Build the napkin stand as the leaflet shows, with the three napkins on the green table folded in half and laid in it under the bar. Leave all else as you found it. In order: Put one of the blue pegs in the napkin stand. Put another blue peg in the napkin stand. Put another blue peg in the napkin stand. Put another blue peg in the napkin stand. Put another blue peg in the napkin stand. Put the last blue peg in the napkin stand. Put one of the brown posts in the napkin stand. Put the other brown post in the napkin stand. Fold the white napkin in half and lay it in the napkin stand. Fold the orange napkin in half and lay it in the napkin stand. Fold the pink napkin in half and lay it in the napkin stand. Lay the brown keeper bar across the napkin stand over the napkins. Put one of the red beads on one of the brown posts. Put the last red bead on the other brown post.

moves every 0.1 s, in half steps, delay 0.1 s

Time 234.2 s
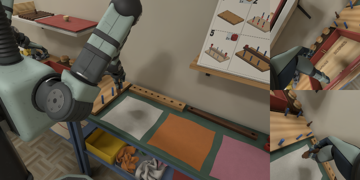C536 R483634444499600500523500597003t512530604i521545606m505547605r492536547e494528383 L365621494499600501445500417081t513510603i518411604m503411605r489410602e376522450

hold
hold
hold
hold
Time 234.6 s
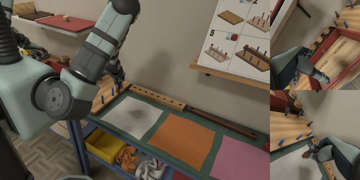C536 R481634445500600500523500597003t512530604i521544606m505547605r492536547e494528384 L363622496500600500445500416081t513510603i518411604m503411605r489410602e376522450

hold
hold
hold
R490498499500498500500
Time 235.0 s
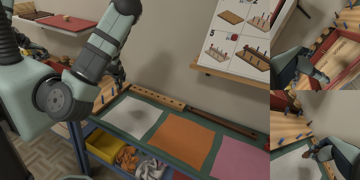C536 R482634444500600500523500597003t512530604i521544606m505547605r492536547e494528383 L364621495500600500445500417081t513510603i518411604m503411605r489410602e376522450

R482500499500494500500
R473500499500490500500
R467500499500488500500
R459500499500488500500
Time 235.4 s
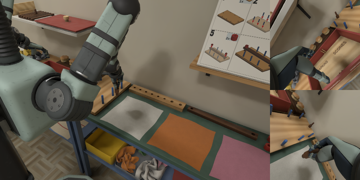C536 R477635445500600500517500598003t512530604i521544606m505547605r492536547e492528385 L364621495500600500445500417081t513510603i518411604m503411605r489410602e376522450

R452500500501486501500
R446500500501482501500 L500498497
R443500500500480500500
R441500500500480500500
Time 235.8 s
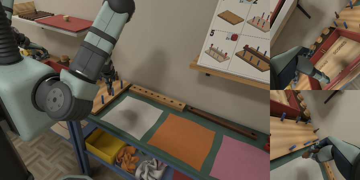C536 R466635445500600500505500600003t512530604i521544606m505547605r492536547e488528389 L364621495500600500445500417081t513510603i518411604m503411605r489410602e376522450

R438500500500480500500
R439500499500480500500
R441500500500480500500
R442502502501480501500
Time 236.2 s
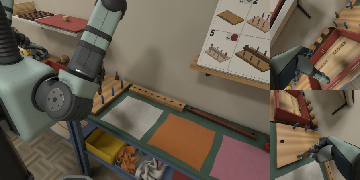C536 R452635446500600500490500599003t512530604i521544606m505547605r492536547e481528393 L364621495500600500445500417081t513510603i518411604m503411605r489410602e376522450

R442504502501480501500
R443510500500480500500
R443516500500480500500
R449516500503480500500
